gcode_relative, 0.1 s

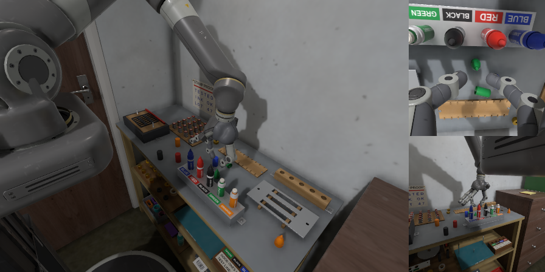R 502 -48 112, -1 10 -100, 4 99 10, 29, tips 0 -27 175, 30 123 159, 0 25 178, -30 125 157. Base. Camera 80 -430 584, 57 61 -55, 74 -67 2

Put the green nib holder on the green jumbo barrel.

G91 G1 X2.5 Y1.7 Z-10.2 A-0.6 B-0.1 C-0.1 S28.9
